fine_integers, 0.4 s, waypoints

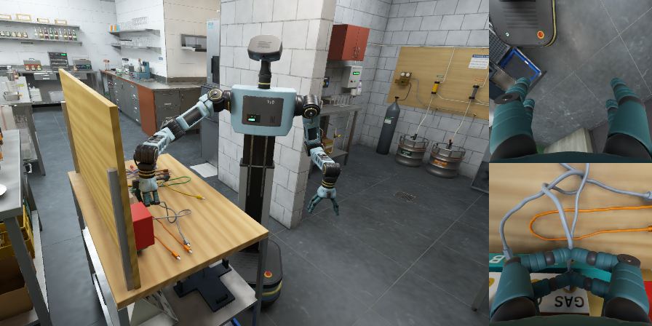R 551 -425 957, 5 -7 -100, 72 69 -1, 0, tips 19 -6 109, 19 7 109, -19 5 107, -19 -4 106. L 270 341 834, 0 0 -100, 0 100 0, 112, tips 19 66 131, 19 -66 131, -19 -66 131, -19 66 131. Base. Camera 1418 -17 1540, -92 -4 -39, -6 100 5
55119,-42479,95671,12061,28167,-623,0,1857,-606,10903,1857,695,10913,-1857,476,10657,-1857,-443,10624,26998,34135,83402,-3,-31412,-2,11170,1857,6602,13109,1857,-6609,13105,-1857,-6609,13105,-1857,6599,13110,0,0,0

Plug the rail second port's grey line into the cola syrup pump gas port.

54880,-42356,95390,12107,28236,-574,0,1857,342,10158,1857,-698,9768,-1857,-511,9870,-1857,514,9913,27173,33961,83427,-4,-31400,-43,11170,1857,6610,13105,1857,-6607,13105,-1857,-6607,13105,-1857,6613,13102,-8,15,1
